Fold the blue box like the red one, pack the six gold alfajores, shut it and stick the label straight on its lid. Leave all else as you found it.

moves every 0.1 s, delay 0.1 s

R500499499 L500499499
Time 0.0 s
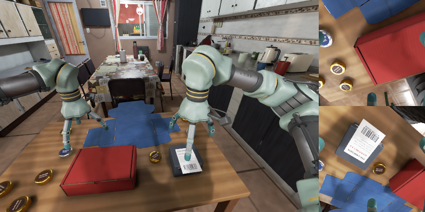C530 R524578333500600500403500475142t500418647i571541647m429541647e591541327 L422589352500600500597500525142t500582647i571459647m429459647e392533288 E486530

E509509
E529530
E550552
E557560
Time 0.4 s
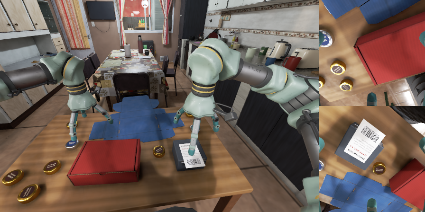C534 R530577332500600500402500480142t500418647i571541647m429541647e596540322 L429588357500600500598500519142t500582647i571459647m429459647e395532295 E489534

E544546
hold
hold
hold
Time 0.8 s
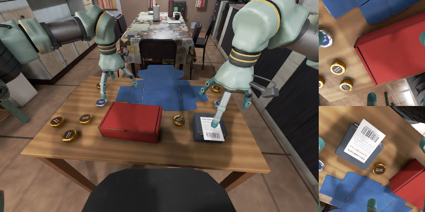C544 R548573327500600500400500498142t500418647i571541647m429541647e611536305 L452584369500600500600500502142t500582647i571459647m429459647e408528314 E500545

hold
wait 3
B507504496
B518510488
B530515479
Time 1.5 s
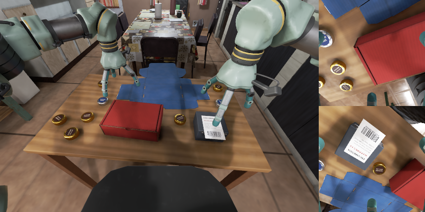C545 R548573327500600500400500499142t500418647i571541647m429541647e611536305 L453584370500600500600500501142t500582647i571459647m429459647e408528315 E500545

B536518475
B535518477
B527514482
L501494493 B514507491
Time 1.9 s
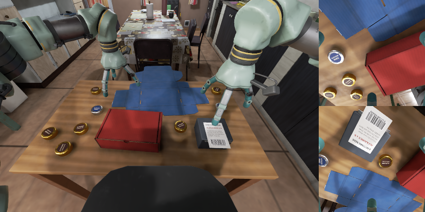C545 R549574327500600499400500499142t500418647i571541647m429541647e611536304 L453585370500600499600500501142t500582647i571459647m429459647e410528314 E500545

hold
hold
hold
hold
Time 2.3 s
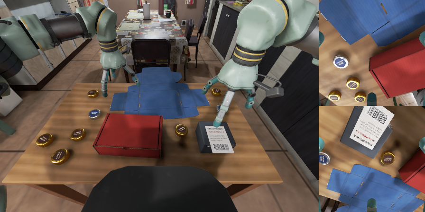C545 R549573326500600500400500499142t500418647i571541647m429541647e612536304 L453583369500600500600500501142t500582647i571459647m429459647e408527314 E500545

hold
hold
hold
hold
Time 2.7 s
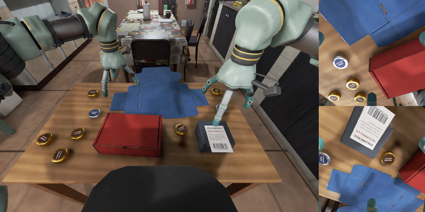C545 R549573327500600499400500499142t500418647i571541647m429541647e611536304 L453584369500600500600500501142t500582647i571459647m429459647e409528314 E500545

hold
hold
hold
R499502504t500502500i498499500m502499500 L500501499500491500500t500497500i498501500m502501500
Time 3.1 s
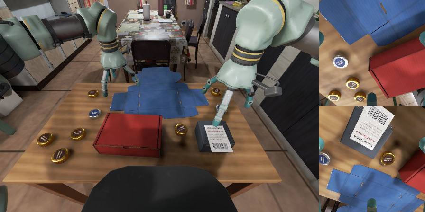C545 R549573327500600500400500499142t500418647i571541647m429541647e611536305 L453584369500600500600500501142t500582647i571459647m429459647e409528315 E500545

R499504508500500501500t500505502i494496503m506496503 L500502498499482499500t500495502i493504503m507504503
R499506511500499501500t500518505i477487506m523487506 L500503497499475499500t500482505i477513506m523513506
R499507512t500504499i497498499m503498499 L500503497499473499500t500496499i497502499m503502499
R498507512500499501500 L500503497499472499500t500501498i502499497m498499497
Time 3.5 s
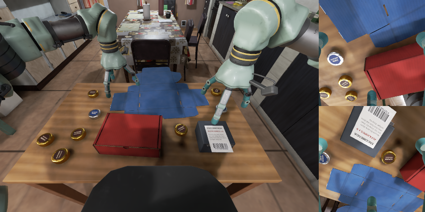C545 R548575329499600500400499498131t500425649i563536650m437536650e611537305 L454585369501600499598499518131t500575649i563463649m437463649e409529315 E500545

R498507512t500495497i507504496m493504496 L500504497499473499500t500505497i507496496m493496496
R498507512500499502500t500501499i501501498m499501498 L500504497499473499500t500499499i500500498m500500498
R499507512t500505501i495497501m505497501 L500504497499473499500t500495499
R499506513t500519502i477487502m523487502 L500503497500473499500t500494500i496502500m504502500
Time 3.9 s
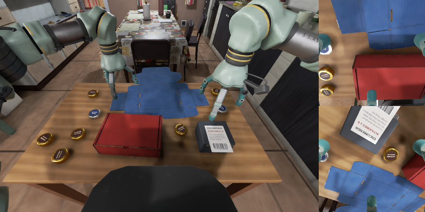C545 R548577334498600499400498497131t500426647i563536647m437536647e610539306 L454586369502600498587499549130t500574647i563464647m437464647e408531315 E500545

R499506513501500501500t500505500i497498500m503498500 L500503497500473499500t500489501i489506502m511506502
R498506512501500502500i500500498m500500498 L500504497499473499500t500478501i473516501m527516501
R498507512500499502500t500495498i504503498m496503498 L500504497499473499500t500499499i497502499m503502499
R498507512t500500499 L500503497499473498500t500505499i504498498m496498498
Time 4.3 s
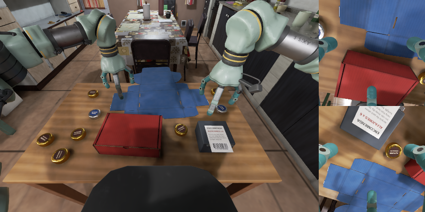C545 R547580339496600500400496497110t500435648i554531648m446531648e609541307 L454588368504600499566498575102t500560648i551471648m449471648e406534315 E500545

R499507512500499501500t500505500i497498500m503498500 L500503497499473499500t500507499i508495498m492495498
R499507512t500509500i493495500m507495500 L500504497499473499500t500499499
R499507512500499501500t500517500i481489500m519489500 L500504497499473499500t500492500i489506500m511506500
R499507512500499502500t500503500i498499500m502499500 L500504497499473499500t500481500i475514498m525514498
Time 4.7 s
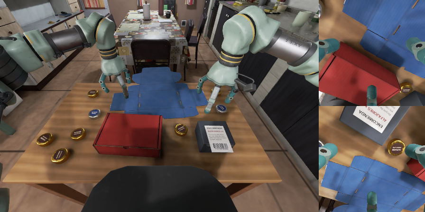C545 R547583343495600499400495496105t500438647i552530647m448530647e608543308 L454590367506600499538499592106t500563647i552470646m448470646e405536314 E500545

R498506512t500499500i500500499m500500499 L500504497499473499500t500493500i495503500m505503500
R498506512t500496499 L501504497499473499500t500485499i487508498m513508498
R498507512501500501500t500501500i499499500m501499500 L501503497499473499500t500503500i509495501m491495501
R499507512t500505500i498499500m502499500 L500504497498473499500t500503500
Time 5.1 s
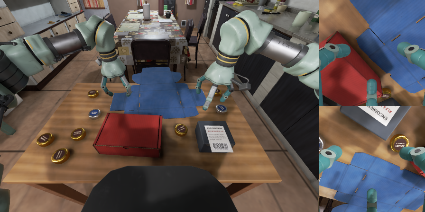C545 R546586348493600499400493495094t500443647i546527647m454527647e607544310 L454592367507600500506500600075t500549647i538478646m462478646e403539314 E500545

R499507513500499502500t500508500i491495500m509495500 L500504497497473499500t500503500i506497500m494497500
R499506513t500519498i476486496m524486496 L500504498497473499500i501499500m499499500e501514502
R499507512t500504500i496498500m504498500 L500504498497473498500t500496500i497502500m503502500e500514502
R498507512501499501500t500501500i501501500m499501500 L500505497497473498500t500493499i491505499m509505499
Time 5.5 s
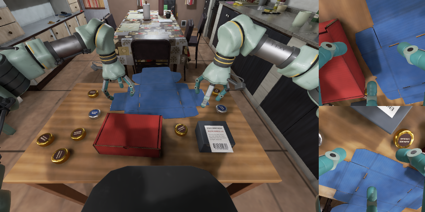C545 R546589353491600499401491494072t500453646i537521646m463521646e605546311 L454593366508600500474502596082t500550646i543475647m457476647e402542314 E500545

R498507512t500499501 L500505497497473499500t500497500i497502500m503502500
R499507512501500502500 L501506497497473499500t500494500i493504499m507504499
R499506512500500502500t500504500i498499500m502499500 L501506497497473499500t500485498i483510496m517510496
R499507513i495497500m505497500 L500506497497473499500t500498500i497502500m503502500
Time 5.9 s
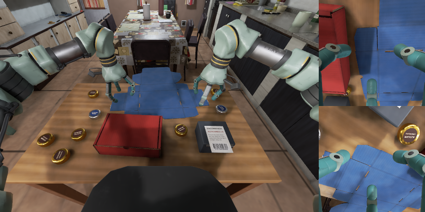C545 R545592357490599499401490493071t500456647i538522646m462522646e603548312 L455596366511599499444507583070t500544646i537479646m463479646e402547314 E500545

R498507512500499501500t500511498i485491497m515491497 L500506497497473499500t500491499i488507498m512507498
R499509512t500502500i499499500m501499500 L500507497497473499500t500503501i506497502m494497502
R499509512500499501500t500512498i488493497m512493497 L500508497497473499500t500498501i502499502m498499502
R499510512t500501501i502501502m498501502 L501509497497473499500t500501501i504497502m496497502
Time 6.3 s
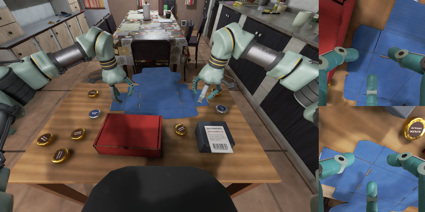C545 R545595362488599498401488493052t500463646i528516645m472516645e601550314 L455599365512599499420510559047t500535646i526485645m474485645e401551314 E500545

R498511512500499502500t500506499i492496499m508496499 L500510497497473499500t500497500i499501500m501500500
R499514512t500500501i502501502m498501502 L500511498497473498500i495503499m505503499
R499517512t500507499i492496498m508496498 L500514497497473498500t500490497i486508495m514508495
R499523512501500501500t500501501i501500501m499500501 L501518497497473499500t500498500i499501500m501501500
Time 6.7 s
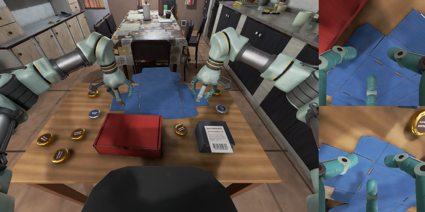C545 R544599367486599498401486492044t500468646i525515645m475515645e598552315 L455603365514599500406513530051t500534646i529484646m471483646e400555313 E500545

R498529512501499501500t500504499i494497498m506497498 L501523497497474499500t500490497i489506496m511506496
R499540509t500510497i487492495m513492495 L501532498498479499500t500501501i503498502m497498502
R500544506t500502500i498499500m502499500 L500538498498484499500t500496500i494503499m506504499
R500534502500500501500t500497502i506503503m494503503 L500530498499491500500t500489497i486508494m514508494
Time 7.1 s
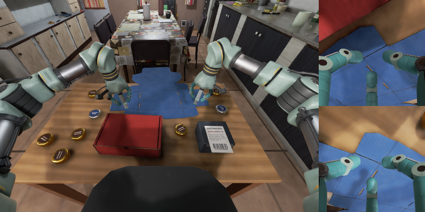C545 R544610371485599498402485491031t500474645i519511644m481511644e596558317 L455611364515599501401515499032t500526644i520489644m480488644e399563312 E500545

R500517500m491505504 L500516498t500501502i504498502m496498502
Lt500505502
hold
hold
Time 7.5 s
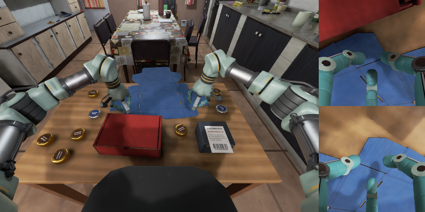C545 R544619372484599498402484491040t500471647i524514647m476514647e595564316 L455619364515599501402515491031t500525646i520489645m480489645e399568311 E500545

hold
hold
R500498499 L500498499
R500497498 L500497499
hold
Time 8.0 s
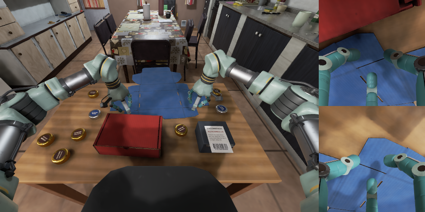C545 R544619372484599498402484491041t500471647i525514647m476514647e595564316 L455619364515599501402515491041t500529647i525486647m475486647e399568311 E500545

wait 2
R500499499
R500501499 L500501499
R500503500 L501503499
R500505500 L501505499
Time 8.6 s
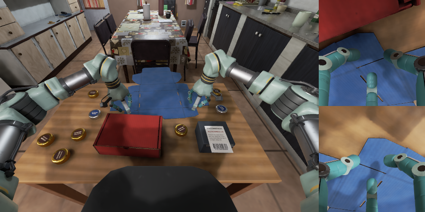C545 R544619372484599498402484491041t500471647i525514647m476514647e595564316 L455619364515599501402515491041t500529647i525486647m475486647e399568311 E500545

R500506500 L501506499
R501506500 L501506500500499500500
R501506500 L501506500
R501505500 L501505500
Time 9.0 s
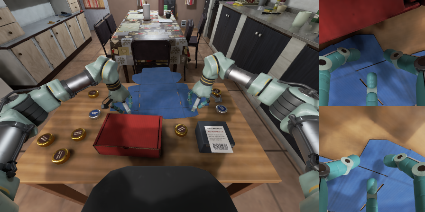C545 R544621372484599498402484491041t500471647i525514647m476514647e595565316 L456621364515599501402515491041t500529647i525486647m475486647e399570311 E500545

R500505500 L500505499
R500505499 L500506499
R500506499 L500506498
R500506498 L500505499
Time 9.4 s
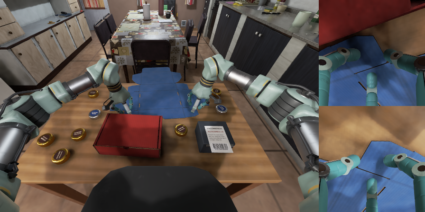C545 R544623373484599498402484491041t500471647i525514647m476514647e595566316 L456624364515599501402515490041t500529647i525486647m475486647e400571311 E500545

L500503499
R500498499 L500499499
hold
hold
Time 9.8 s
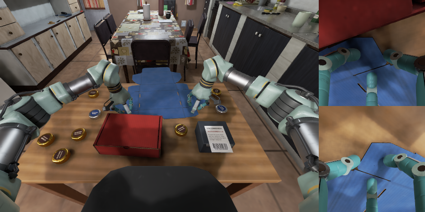C545 R544624373485599498402484491041t500471647i525514647m476514647e595567316 L456624364515599501402515490040t500528646i525486647m475486647e400572312 E500545

Lt500501501
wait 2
R496498498 L504499500t500501500
R491499498 L507500500501500499500
R488499498501500500500 L510500501t500501500
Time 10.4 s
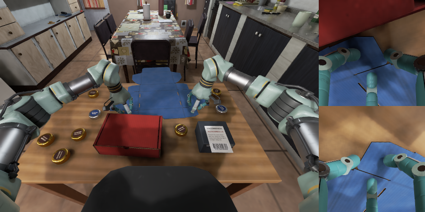C545 R544624373484599498402484491041t500471647i525514647m476514647e595567316 L456624364515599501402515490041t500529647i525486647m475486647e400571311 E500545

R488499499 L510499501501501498500
R492495499500500503500 L508496500500501496500
R496491499500500507500 L505491500500501493500
R498486499499499510500t500504499 L502486499501500490500
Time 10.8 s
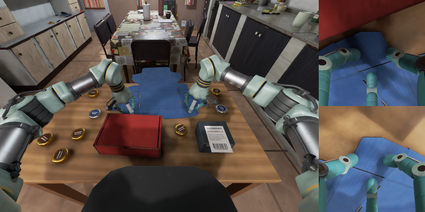C545 R540623373483599499402483491044t500467648i525514647m476514647e593567317 L459623365518598502402518491043t500532647i525486647m475486647e402572312 E500545

R498481499499499512500t500506498 L502481499501500488500t500495499
R496477498500500510500t500507498 L504477498501500490500t500493499
R492474498500500507500t500509498 L507475499501500493500t500492498
R486473497500500504500 L513473500t500490498
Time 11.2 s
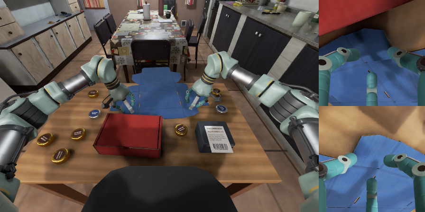C545 R540617373472596498404472491044t500466648i525514647m476514647e596567315 L460618365529596503405529491045t500535648i525486647m475486647e398572310 E500545

R486474497t500511497 L514473500t500489497
R502479499t500511497 L498478498500501498500t500488497
R521485500t500511497 L479485497t500488497
R527491501t500502499 L474491497t500496499
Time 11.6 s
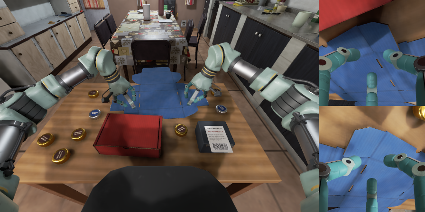C545 R538609372470595498405470491038t500475645i525514647m476514647e595563316 L461610365530595503405531491039t500525646i525486647m475486647e399568312 E500545

Rt500496501 L484494497t500503501
Rt500494502 Lt500506502
Lt500505501
hold
